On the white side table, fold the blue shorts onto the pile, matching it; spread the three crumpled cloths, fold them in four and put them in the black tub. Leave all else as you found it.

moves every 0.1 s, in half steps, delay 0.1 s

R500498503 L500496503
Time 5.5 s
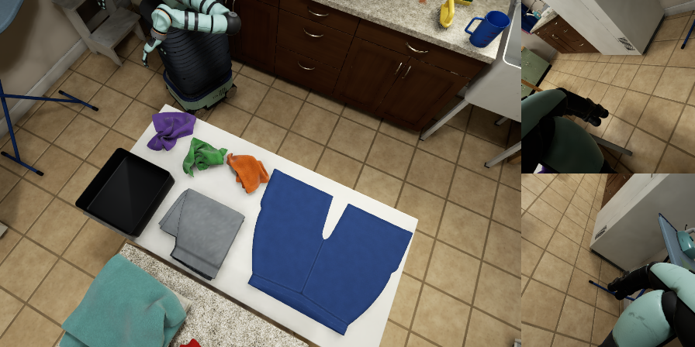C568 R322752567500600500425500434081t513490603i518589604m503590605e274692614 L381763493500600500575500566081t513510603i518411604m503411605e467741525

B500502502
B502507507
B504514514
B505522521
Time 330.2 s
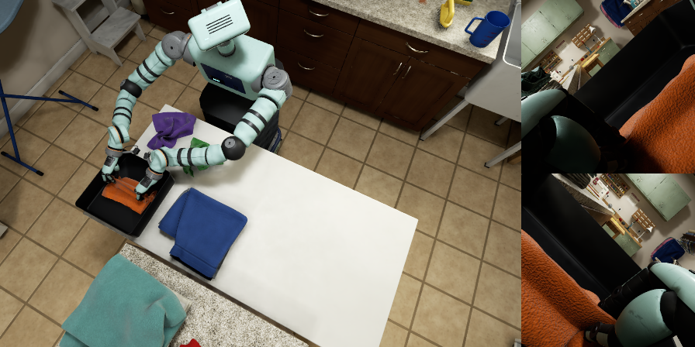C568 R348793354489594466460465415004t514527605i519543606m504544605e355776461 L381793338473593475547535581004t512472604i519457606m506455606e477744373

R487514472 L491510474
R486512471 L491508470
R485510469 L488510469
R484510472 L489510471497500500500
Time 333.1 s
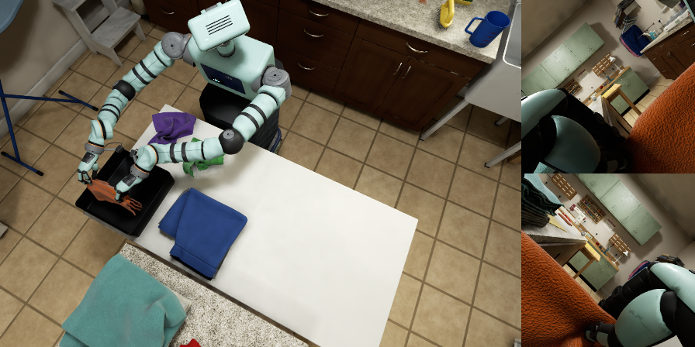C568 R343762343482585451465447423004t515528604i519544606m505545606e353765451 L376762327463585461545553572003t512472604i519457606m506454606e477730372

R503498500 L503498500
L502500499
R501498502
hold
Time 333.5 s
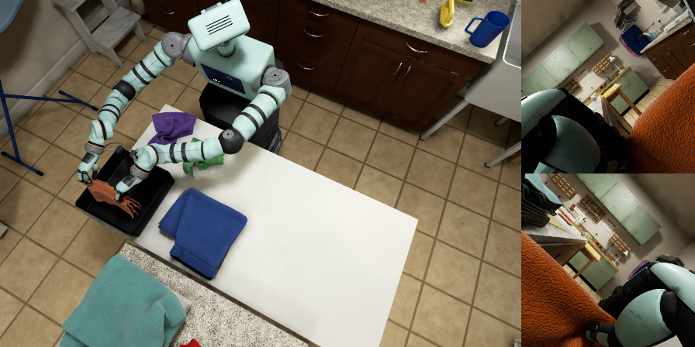C568 R343762342482585450465447423004t515528604i519544606m505545606e353765451 L376762327463585461545553572003t512472604i519457606m506454606e477730373

hold
hold
hold
R507496500 L507496500 B500499500
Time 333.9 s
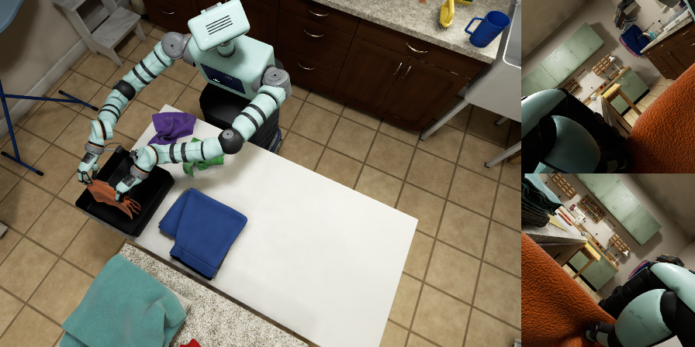C568 R343762343482585451465447423004t515528604i519544606m505545606e353765451 L376762327463585461545553572003t512472604i519457606m506454606e477730373

R510496497 L513496498 B500496500
R515496497 L516496495 B500493500
R516496495 L516496495 B500491500
R520496493 L521496495 B500489500
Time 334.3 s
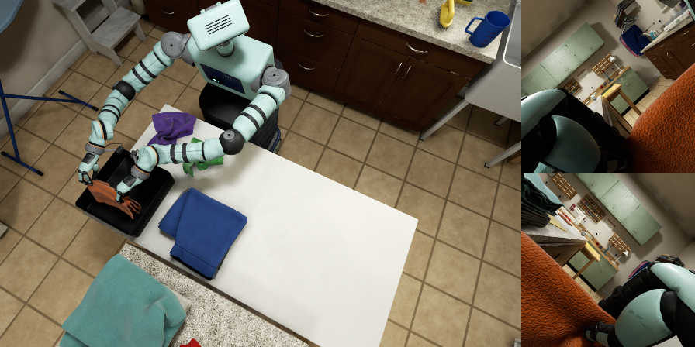C568 R343762342482585451465447423004t515528604i519544606m505545606e352766451 L376762327463585461545553572003t512472604i519457606m506454606e477730372

R526496491 L526496491 B500487500
R527496490 L529496489 B500486499
R527496490e511498485 L530498491 B500485499
R529496489e511496485 L530498491 B500485500
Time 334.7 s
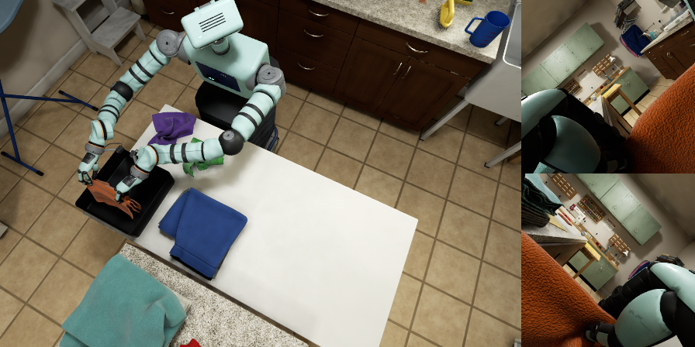C568 R343762343482585451465447423004t515528604i519544606m505545606e349766450 L376762327463584461545553572003t512472604i519457606m506454606e477730372

R527496490 L527496490 B500486500
R526498491 L526496491 B500487500
R526496491 L526496491 B500488500
R520494493 L521498492 B500490500
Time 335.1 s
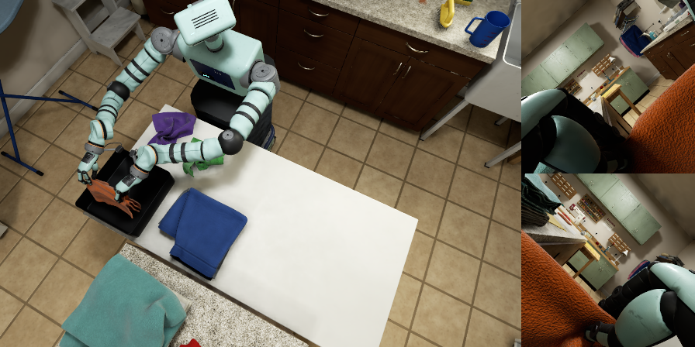C568 R342762343482585451465447423004t515528604i519544606m505545606e346766450 L375762327463585461545553572003t512472604i519457606m506454606e477730372

R515494497 L516496495 B500493500
R512496499 L512496499 B500496500
R509496499
hold
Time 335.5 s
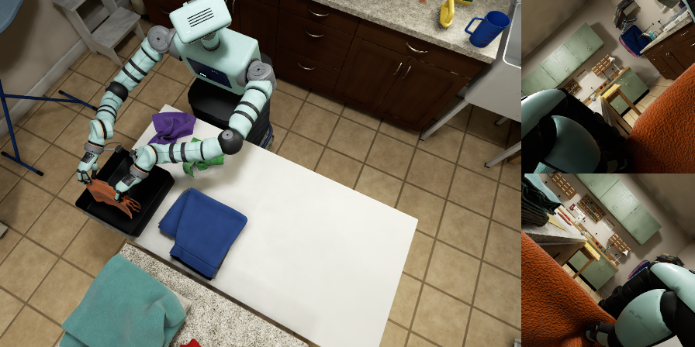C568 R342762343482585451465447423004t515528604i519544606m505545606e345766450 L375762327463585461545553572003t512472604i519457606m506454606e477730372

hold
hold
hold
hold
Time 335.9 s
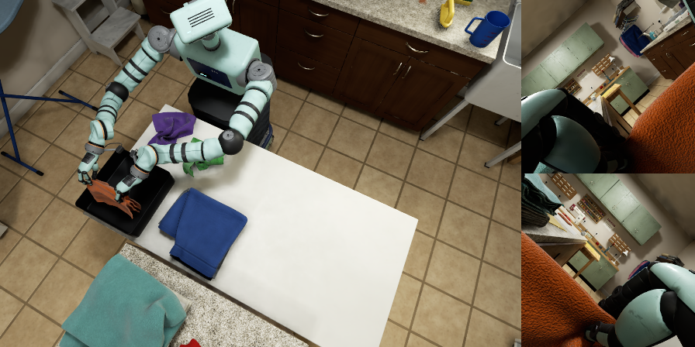C568 R343762343482585451465447423004t515528604i519544606m505545606e345766450 L376762327463585461545553572003t512472604i519457606m506454606e477730372

hold
hold
hold
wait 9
R493500480498500501500 L494500482498500501500
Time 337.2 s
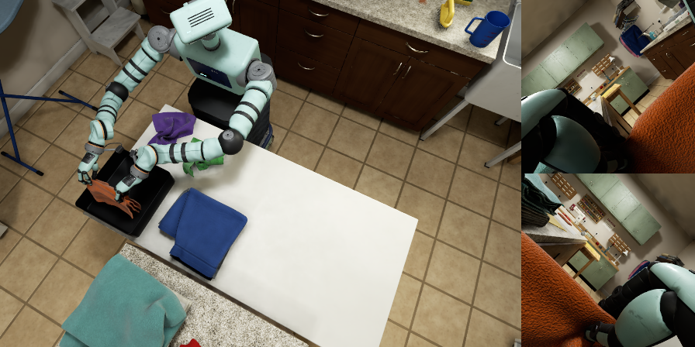C568 R343762343482585451465447423004t515528604i519544606m505545606e345766450 L375762327463585461545553572003t512472604i519457606m506454606e477730372

R486508463495500504500 L487508462495500504500
R489520471495500504500 L489522471495500504500
R499532491497500502500 L497532490497500502500
R510536517502500499500 L509534516500500500500
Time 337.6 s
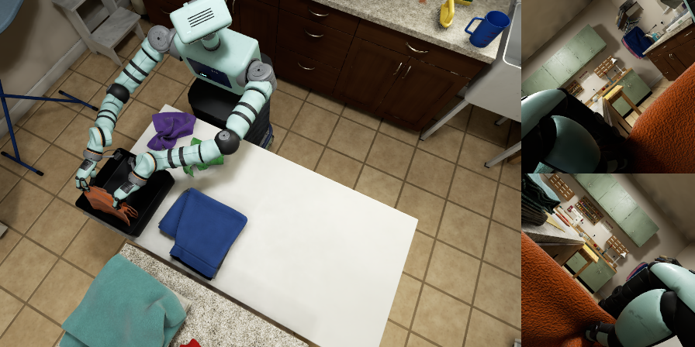C568 R340767337480584449465445424004t515528604i519544606m505545606e348767447 L373767321462583459544555571003t512472604i519457606m506454606e473734373

R520534538508500497500 L520536538506498495500
R525532551514500495500 L528532552513498491500e515504494
R528532556519500492500 L528532556517498490500e515498494
R527534554522500489500 L527534554521496488500
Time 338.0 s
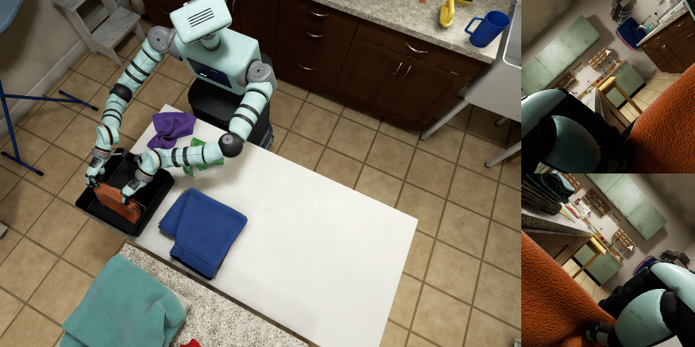C568 R345775347484589457463454419004t515528605i519544606m505545606e347773453 L378775331467588466545546576003t511472604i519457606m506454606e477736372

R526538550525500490500 L526540553522496486500
R523540545525500490500 L523540545522498486500i494529482
R520542542523500491500 L522540541522500486500
R520538538520500490500 L520540538521500488500
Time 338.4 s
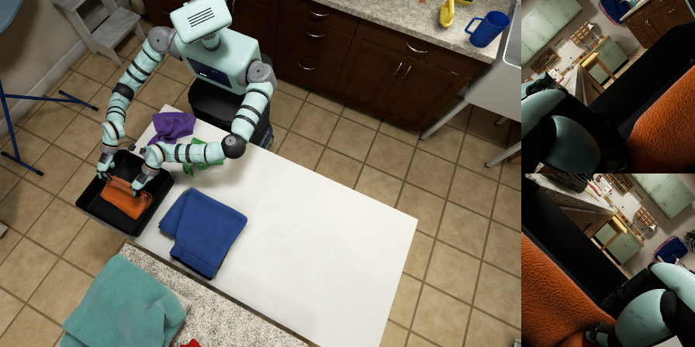C568 R350785357491596473460471413004t514527605i519543606m505544605e347777457 L383785342477595481548529583003t511473605i519458606m506455605e479738371

R519536533520500490500e499506506 L517538534517500490500t507460477
R516534528517500493500 L516534528516500491500m499514492e498506501
R511530522514500495500 L514528522513502493500
R508516514 L508514514506502495500
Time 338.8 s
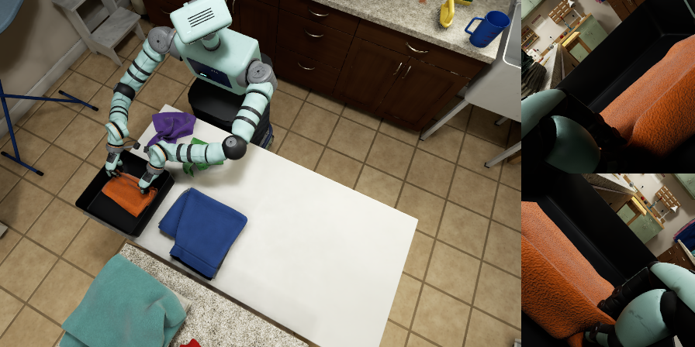C568 R353793363496599484459484410004t514526605i519543606m505544605e347779459 L386793348483598492549516586003t510473605i519459605m503456605e479739371

R505502506503500498500
R501498502 Lt508459477
hold
Rt504540478i495472483 Lt508460478i495527483
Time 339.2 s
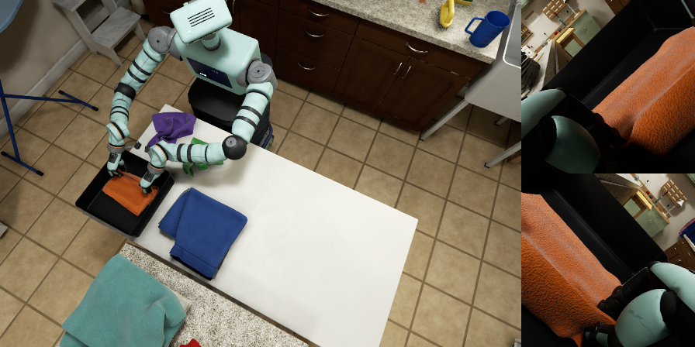C568 R353794364497599486458486410004t514526605i519542606m505544605e347779459 L386794349484598493550514586003t510473605i519459605m502456605e479740371

Rt502530487i497483491m499496497 Lt506470486i497516491m502505496
Rt499505498i499509501m499512501 Lt503495498i500491501m501488500
Rt498485500i500522501m499519501 Lt503515500i500477501m500481500
Rt499481499i499523499m499524500 Lt503520500i500475499m501477500
Rt499479499i499523497m499519499 Lt503522500i498476497m501481500
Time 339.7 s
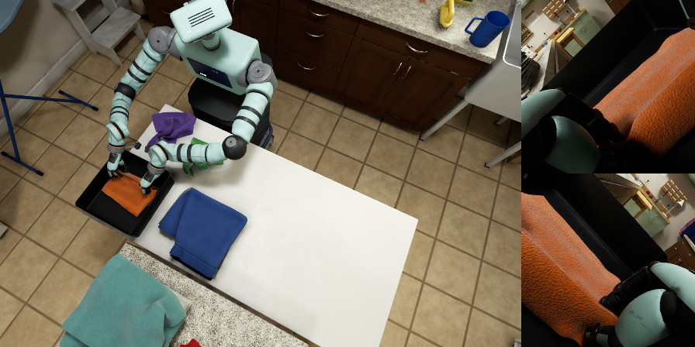C568 R353794364497599486458486410021t513522605i518555607m504556606e347779459 L386794349484598493550514586020t512477604i519446607m503443605e479740371

Rt500490499i499511498m500509499 Lt501510499i499488498m501491500
Rt500498500i500504500m500502500 Lt500502500i499496500m500498500
Ri500499501 Li500501501
Li500502501
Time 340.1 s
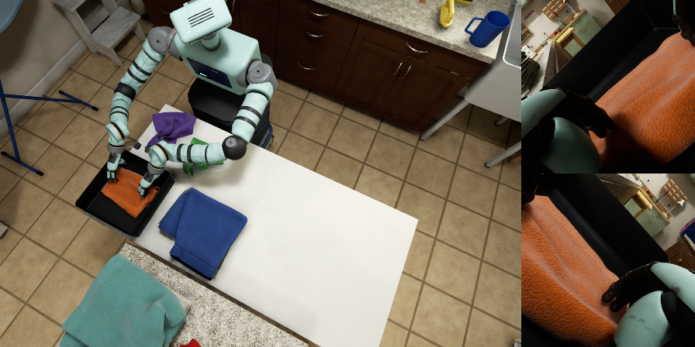C568 R353794364497599486458486410049t513508604i518570605m503569605e347779459 L386794349484598493550514586049t513491604i518430605m504430605e479740371

R502496503i500499500 Lm500501500
Rt500501500i500499500
hold
R502494503 L502496503
L502494503
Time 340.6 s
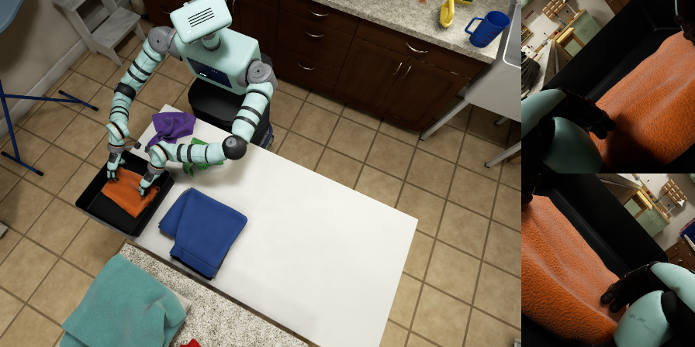C568 R353794364497599486458486410046t513510604i518569605m503569605e347779460 L386794349484598493550514586046t513491605i518432605m504431605e479740371

R502494503 L504494502
R502492503 L504492502
R502488503 L504488505503500500500
R502482503503500500500 L504484505
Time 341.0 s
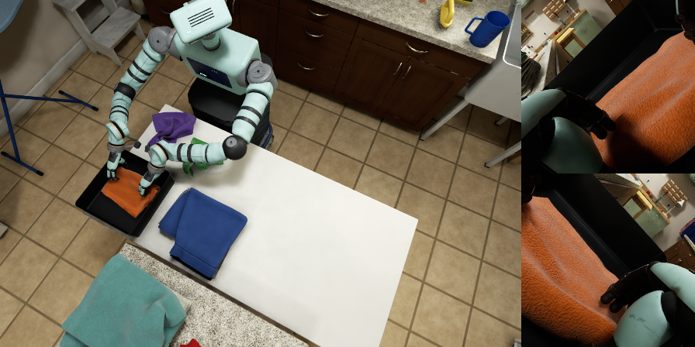C568 R354793365497599486458486410046t513510604i518569605m503569605e346779460 L387793349484599494550514586046t513491605i518431605m504431605e480739371

R504476505504500499500 L504478505502500499500
R504472505 L502470506503500498500
R502468503502500499500 L502466506
R502464503503500498500 L502466503502500499500
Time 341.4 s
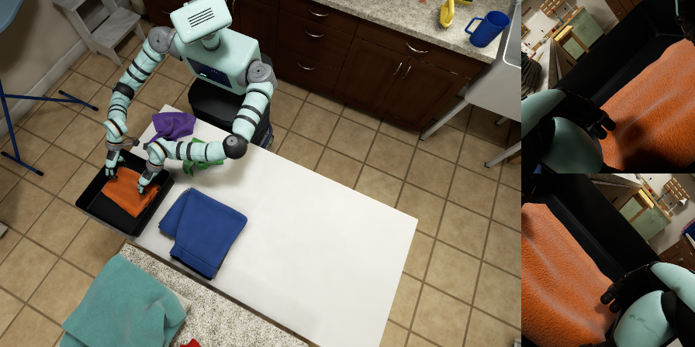C568 R354788365498599488458488410046t513510604i518569605m503569605e346776458 L387788350485599495550512586046t513491605i518431605m504431605e480736371

R503464500 L502466499502500499500
R500464497 L500464497
R497462492 L498462494500502500500
R496460491 L497458490
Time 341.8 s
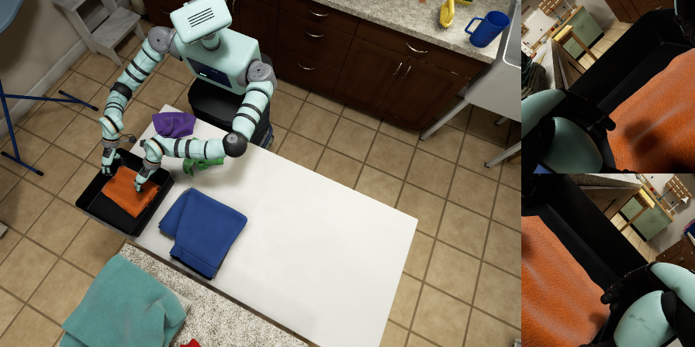C568 R353779364499599489458490410046t513510604i518569605m503569605e345772454 L386779349486599496551511586046t513491605i518431605m504431605e480732371

R496456488 L495456486
R495458486 L495458486
R497472492 L497472492500502500500
hold
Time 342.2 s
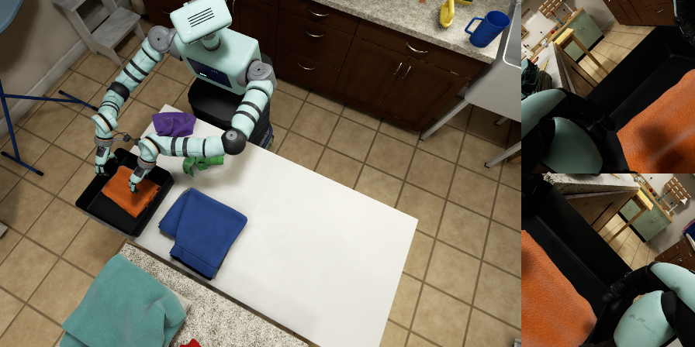C568 R352773362499599489458490410046t513510604i518569605m503569605e345768450 L385773346486599496551510585046t513491605i518431605m504431605e479728371

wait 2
R503496500
Rt500503500i500497500m500497500 L502498503t500497500i500503500m500503500
R504504505504500499500t500505500i500495500m500495500 L504506505504500499500t500495500i500505500m500505500
R505512506508500497500t500505500 L504514505508498497500
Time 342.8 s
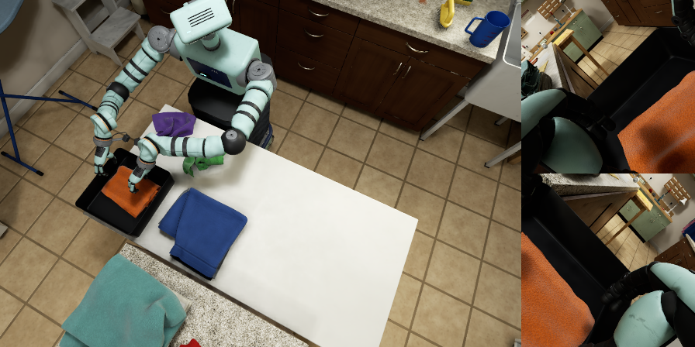C568 R352774362500600491458492410040t513513604i518565606m503566605e345768450 L385774347486599499551508585041t513488605i517435605m504435605e479729371

R506516505509500496500t500505500i500495500m500495500 L504516505511498495500t500496500i500505500m500505500
R506516505511500495500t500504500i500495500m500495500 L504516505510500493500t500496500i500505500m500505500
R505516506511500495500t500504500i500494500m500495500 L502516506508500494500t499496500i500505500m500505500
R505514506509500496500t500504500i500494500m500495500 L503514508509500496500t499496500i500506500m500505500
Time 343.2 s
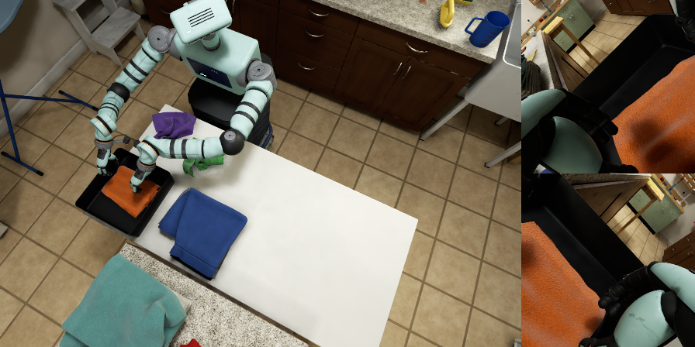C568 R353778363503600498458500409031t513517604i517560606m503561605e346768449 L385778347490599505551501586032t513484605i517440605m504440605e477731372

R506514505511500495500t500504500i500494500m500495500 L504514505511500495500t500495500i500506500m500505500
R505514504511500495500t500504500i500494500m500495500 L504514505510498493500t500495500i500506500m500505500e485504506
R504516505509500496500t500504500i500494500m500495500 L504516505508498494500t500495500i500506500m500505500e485504506
R504516505509500496500t500504500i500494500m500495500 L504516505509500496500t500495500i500506500m500505500
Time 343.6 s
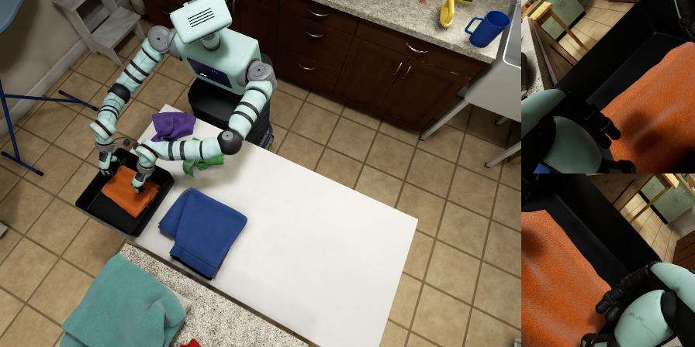C568 R354782364507600506458508410021t513521604i517553606m503555605e347768448 L386782348495599512550492586020t513479605i517446606m504445605e475731373

R504514505511500495500t500504500i500494500m500495500 L504514505511500495500t500495500i500506500m500505500
R504514505509500496500t500504500i500494500m500495500 L504514505508500494500t500495500i500506500m500505500
R504514505506500498500t500505500i500494500m500495500 L504516505505500496500t500494500i500506500m500505500
R504514505t499505500i500493500m500495500 L504516505t500494500i500506500m500505500
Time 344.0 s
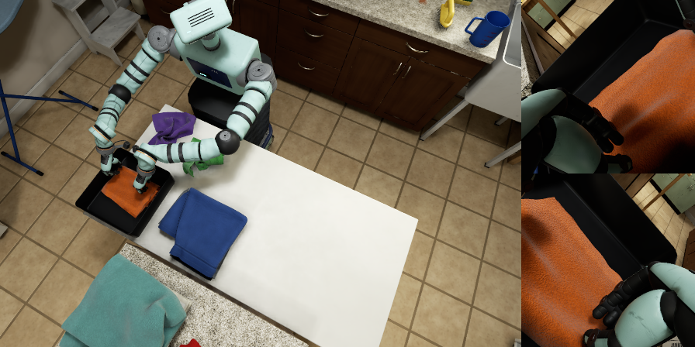C568 R354786365510599513459516410010t513525605i518547606m503549605e348768448 L386786349498598518550485585009t513473605i517453606m504451605e473733373

R504514505t499505500m500495500 L504514505t500494499i500505499m500505500
R505514506t500505500m500495500 L504514505t500494499i500504499m500505500
R505514506t500505500m500495500 L505514504t500494500m500504500
R504516505t500505500i500499500m500495500 L505514504m500503500
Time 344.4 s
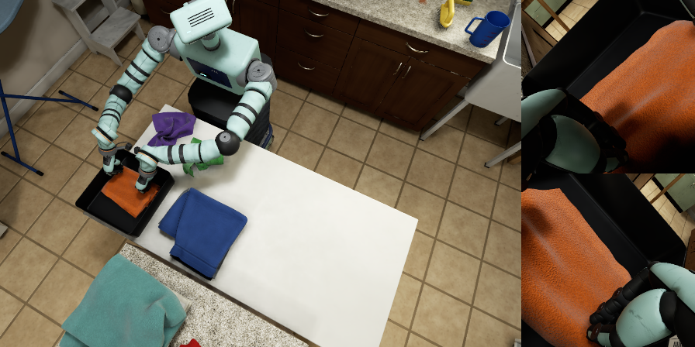C568 R355790365510599513459516410000t513531605i517540605m503543605e348770449 L387790350499598519550485585000t513467604i518457605m504457605e473736373

R502516503t500506500i500498499m500495500 L504514505m500501500
R502514503t500507500m500496500 L504514505t501490496i499508497m500504498
R504514505t500507500 L504514505t501487495i499511496m500505498
R504514505t501508499i500501500 L504512505t503474486i498519490m501510495
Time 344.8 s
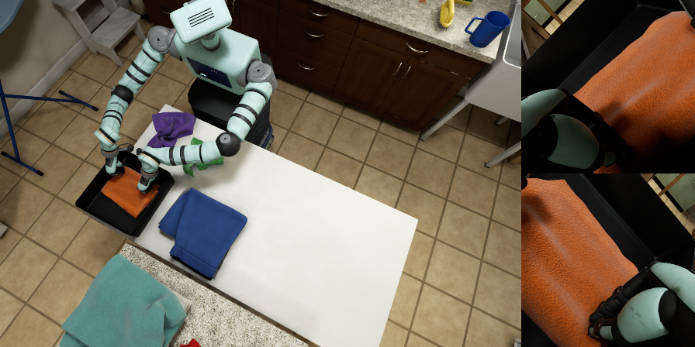C568 R355794366510599513459516410000t512534606i518541605m503539606e349772450 L387794350499598518550485586000t512464604i517458605m504459605e474738373

Rt502519492i499490496m501494496 L502506503t506464477i497527484m501513493
Rt504533483i497479489m501489493 Lt507465477
Rt506541474i496471483m502485490
Rt506537476i495473484 Lt507470479
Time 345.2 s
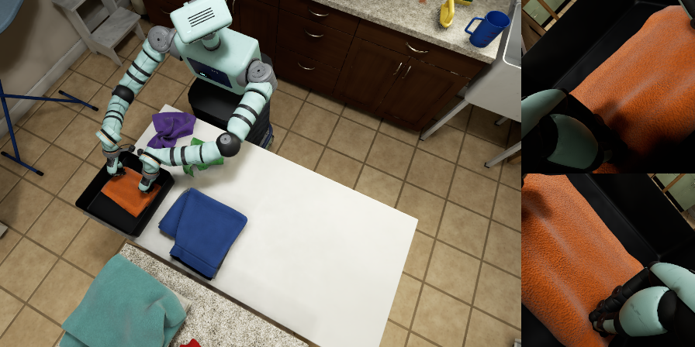C568 R355795366510599513459516410000t512542604i518540605m504538605e349773451 L387795350498598519550485585000t511459602i518463604m503461604e474738373

hold
Rm502488492 Lm501512492
hold
L501494502m501512493
